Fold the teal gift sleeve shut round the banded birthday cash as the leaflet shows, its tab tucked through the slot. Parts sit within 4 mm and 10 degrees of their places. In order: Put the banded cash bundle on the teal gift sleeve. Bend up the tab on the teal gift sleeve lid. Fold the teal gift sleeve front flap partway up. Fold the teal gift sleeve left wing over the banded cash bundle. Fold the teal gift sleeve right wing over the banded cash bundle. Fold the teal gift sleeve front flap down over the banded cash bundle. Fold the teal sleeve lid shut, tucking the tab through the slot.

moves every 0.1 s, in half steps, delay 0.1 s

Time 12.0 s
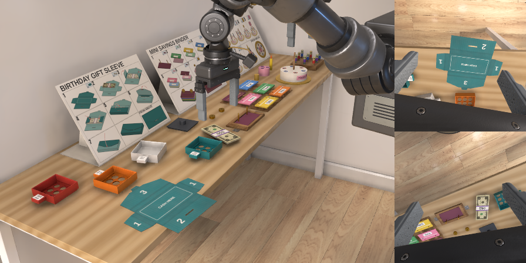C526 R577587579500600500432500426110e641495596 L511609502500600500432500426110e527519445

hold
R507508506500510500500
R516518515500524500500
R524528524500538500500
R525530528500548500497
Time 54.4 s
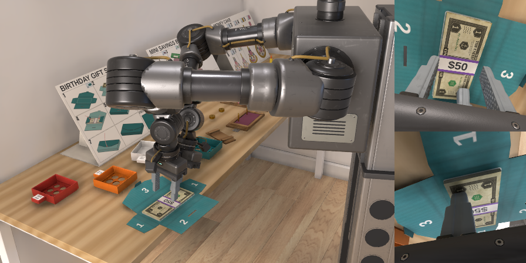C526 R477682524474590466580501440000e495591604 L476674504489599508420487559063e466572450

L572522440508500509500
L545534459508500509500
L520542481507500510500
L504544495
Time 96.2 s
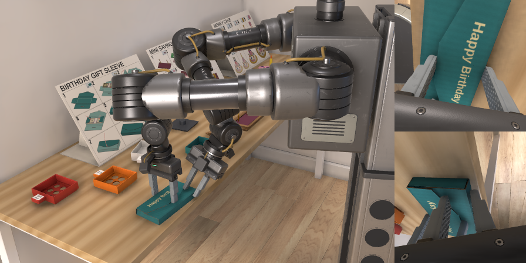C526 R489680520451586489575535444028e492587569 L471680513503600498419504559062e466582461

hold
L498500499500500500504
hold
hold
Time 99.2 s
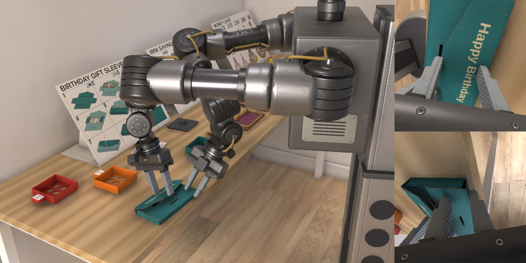C526 R490680519452587488576534445025e492587569 L471677513524595482423530556045e469578475

L501508498499500498504
R498502501500500500500 L498502501500500500504
L498502501500500500504
L498502501500500500504
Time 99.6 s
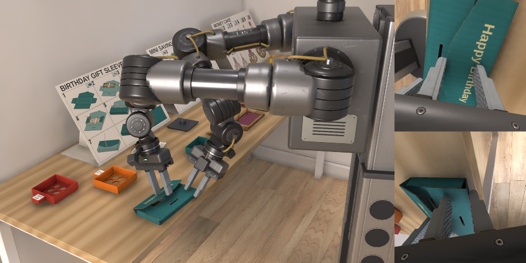C526 R490680519451586488576535445025e492587569 L470676513524595482423530556036e469578475

L500502500500500500504
L500502500500500500504
L500504500500500500504
L500504500500500500504
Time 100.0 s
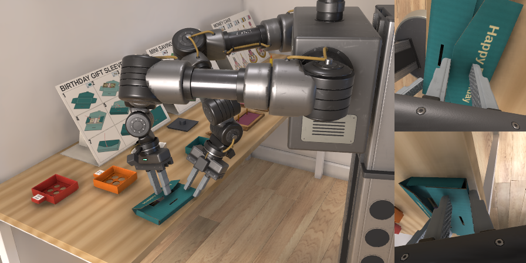C526 R489680519451586488575535445025e492587569 L470676513524595482423530556025e469578475

L500504500500500500504
L498502501500500500504
L498502501500500500504
L498502501500500500504
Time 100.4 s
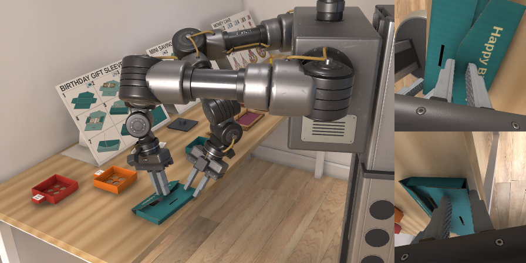C526 R489680519451586488575535445025e492587569 L470676513525595482423531556014e469578475

L498504501502500501504
L499504502502500501504
L498504501500500500504
L498504501499500502504
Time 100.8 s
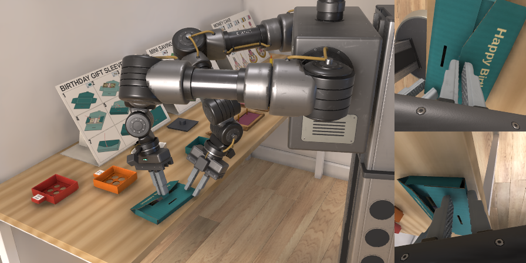C526 R490680519451586488575535445021e492587569 L471676513525595482423531556004e469578475

L498506501499500502504
L500502500500500500490
hold
hold
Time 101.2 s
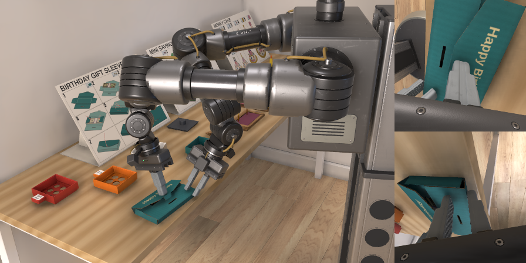C526 R490680519451586488576535445021e492587569 L470677513524595482423530556000e469578475

hold
R500512500 L500486500505500506500
R500516500 L501472498509502511500
R498518501 L502460492512502516500
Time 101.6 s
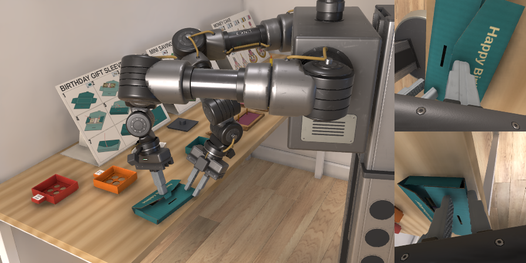C526 R490680519451586488575535445021e492587568 L471674513521597484422526557000e468576472

R497516503 L503462482513502518500
R494516505 L506466471515500521500
L509474461517500521500
L510482457515500519500
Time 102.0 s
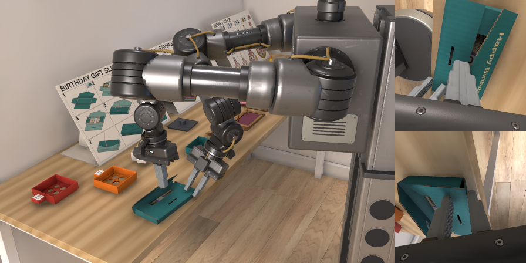C526 R489680519450586488575536445021e492587569 L472667507507600494420509559000e467570458

L509486463515500515500
L505494476508500509500
hold
hold
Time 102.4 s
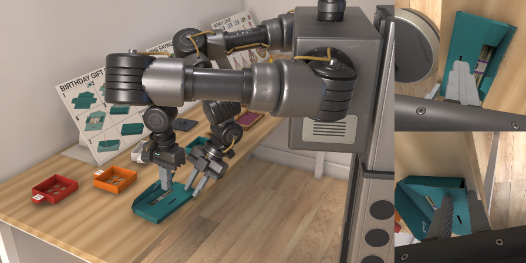C526 R489680519450586488575536445021e492587569 L474665502499600500420499560000e467568449

hold
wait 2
L496504501
hold
hold
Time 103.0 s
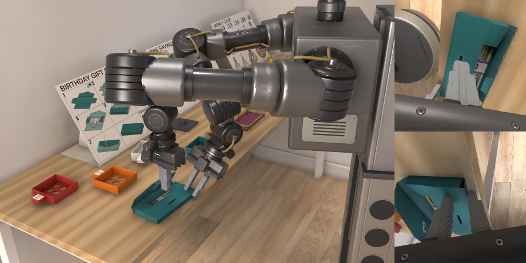C526 R489680519450586488575536445021e492587569 L474666502500600500420500560000e467569449

hold
L478512489
L458522480
L440532470500502500500e501514475
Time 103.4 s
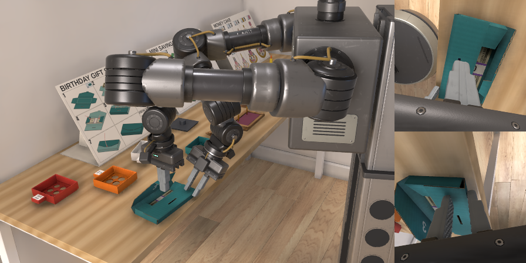C526 R489680519450586488575536445021e492587569 L470667500500600500420500560000e467570447

L435536473e500514479
L440534485
L451532503
L462528516
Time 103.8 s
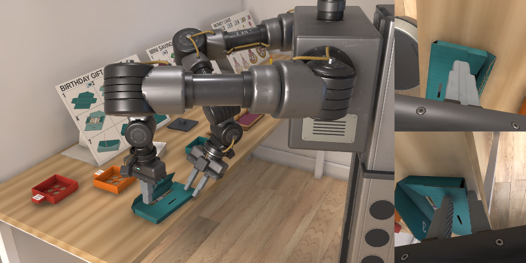C526 R489680519450586488575536445021e492587569 L459674497500600500420500560000e466573445

L467524520
L480514513
L490508505
L496502501
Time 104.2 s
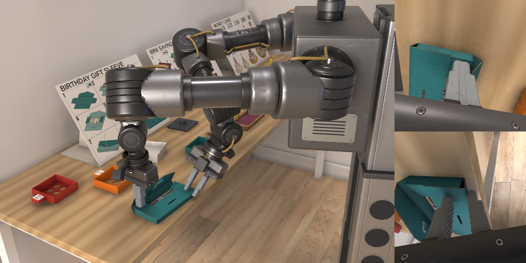C526 R489680519450586488575536445021e492587569 L455677500500600500420500560000e466576449

hold
hold
L495512503
L495522503
L495526503
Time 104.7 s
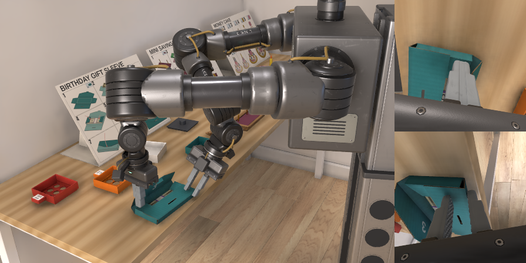C526 R489680519450586488575536445021e492587569 L455678500499600500420499560000e466577449

L496522501
L496514499
L497508497
L493508494
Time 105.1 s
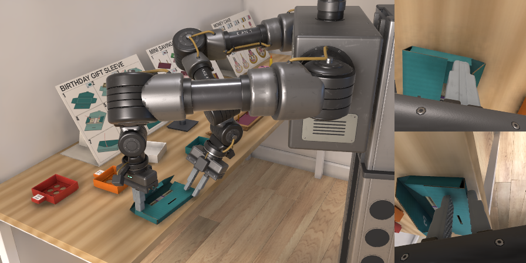C526 R489680519450586488575536445021e492587569 L455680500499600500420499560000e466579449

L490508491
L489508488
L489508486
L491508489
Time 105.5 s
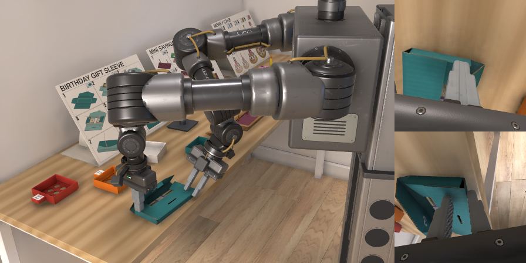C526 R489680519450586488575536445021e492587569 L454680499500600501420499561000e466579448

L492508491498498499500
L495508496
L498508499
R497512503 L501508504
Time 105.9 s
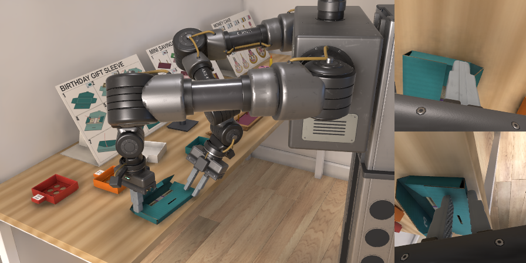C526 R489680519450586488575536445021e492587569 L454680498500600500420500560000e466579448

R497506503 L503506505
R496506505
R494506507
hold
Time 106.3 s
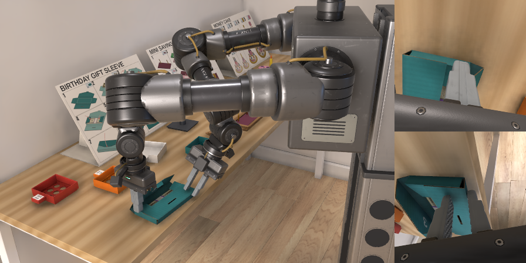C526 R489680519451586488576535445021e492587570 L454680499499600500420500560000e466579449

R492506506 L501506502
R493508504
R493510504
R495512503 L501500502
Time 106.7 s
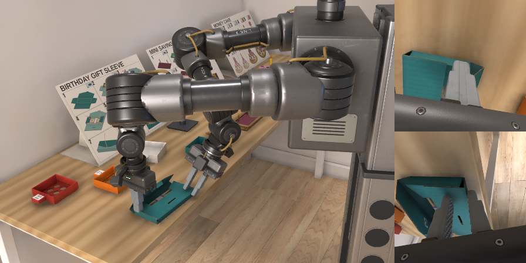C526 R489680520452587488576535445021e492587571 L454680499499600500420499560000e466579449

R495514503 L501494502
L501484502
L501478502
L499484502
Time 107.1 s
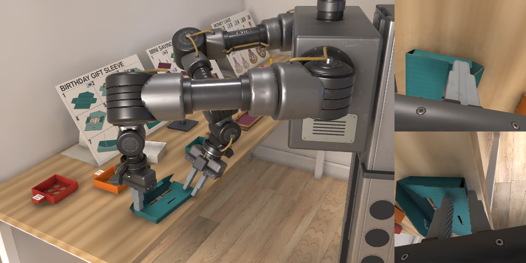C526 R488680520451586488576535445021e492587571 L454678499500600500420500560000e466577448

hold
hold
hold
hold
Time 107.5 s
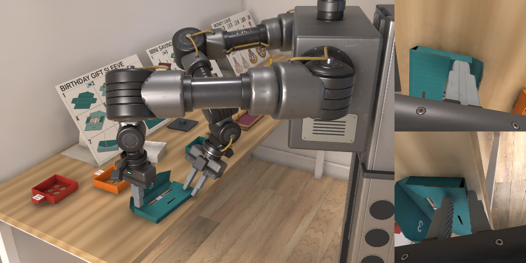C526 R488680520451586488576535445021e492587571 L455677499500600500420500560000e466576448

L499510504492500506500
R499514502 L501516504484498512500
L501520504485498510500
L499518502
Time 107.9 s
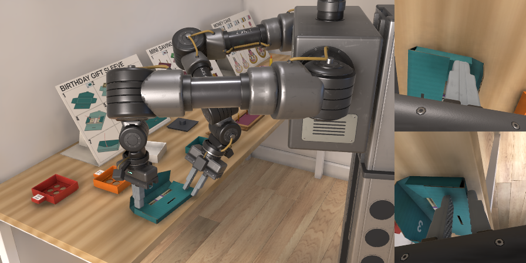C526 R488680520451586488575536445021e492587570 L455678500495600494419500559000e466577454

L498518499
L498516499
L497510497
L495508494
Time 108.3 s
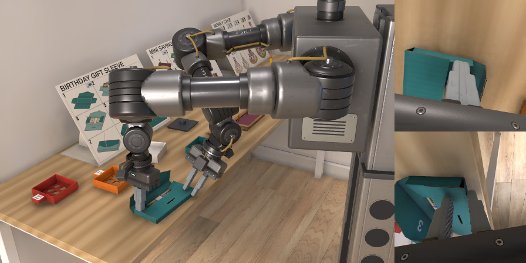C526 R488680520450586488575536445021e492587571 L455681500494599492419500559000e466578455

L492508491e499496498
L491508489
L489510488
L489512486
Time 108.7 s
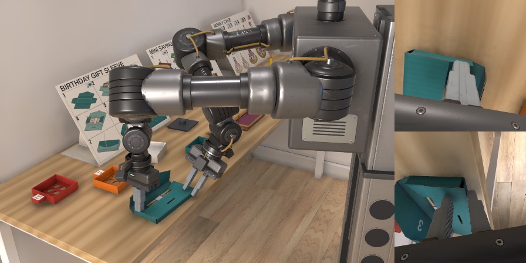C526 R488680520450586488575536445021e492587570 L454680499494600492419500559000e466577455

L491512489
L495510494500500500500
hold
hold
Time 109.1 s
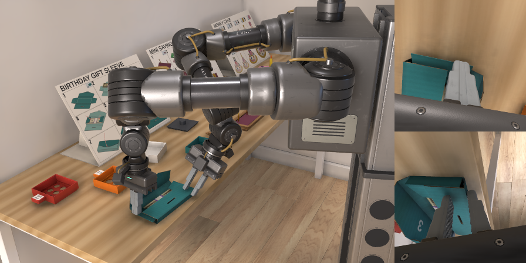C526 R488680520450586488575536445021e492587570 L453682497493599492419500559000e466578454

hold
L503504503
L507502506
L508500509
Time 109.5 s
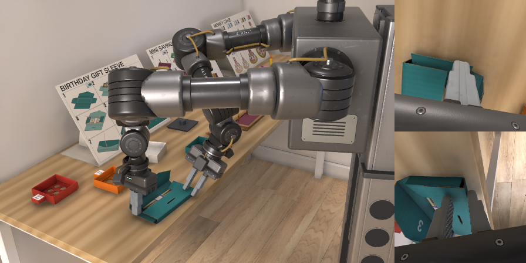C526 R488680520450586488575536445021e492587570 L453681497493599491419499559000e466578454

L507500510
L505500510
L505500510
L504498507
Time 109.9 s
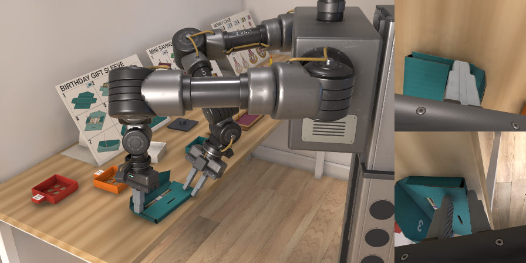C526 R488680520450586488575536445021e492587570 L454681499493599491419500559000e466578455

L499496502502500499500
L492492491510500493500
L487490482519500485510
L485490473526500481509
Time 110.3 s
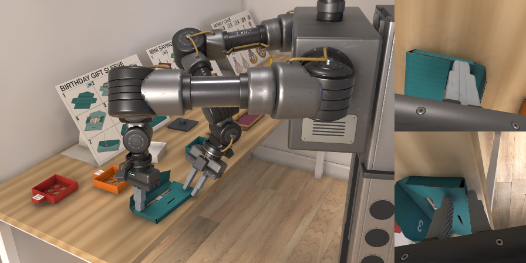C526 R488680520450586488575536445021e492587570 L454679498496600495419500559000e466577449

L487494473529500479526
L493500479524500482500
L501504488519500485537
L507508492516500488500
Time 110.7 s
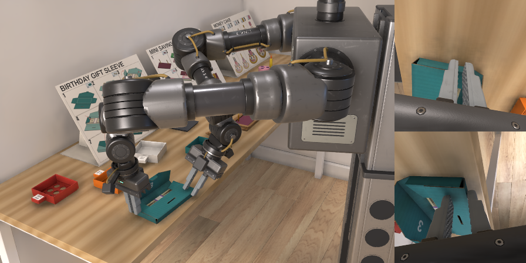C526 R488680520450586488575536445021e492587570 L453678494509599512419500559021e468579436

L507508490515500490535
L507508490515500490500
L507508492515500490525
L507508492514500487500
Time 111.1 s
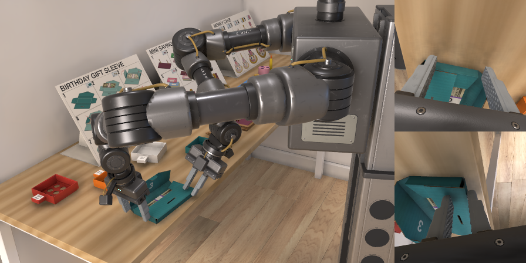C526 R488680520450586488575536445021e492587570 L454679492516596522419499559070e469582428

L507506492514500487523
L507506492514500489500
L507508492515500490500
L504506493
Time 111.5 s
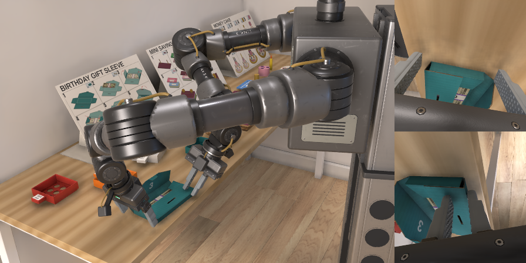C526 R488680520450586488575536445021e492587570 L456681490522592531419500559100e471585423

hold
hold
hold
hold
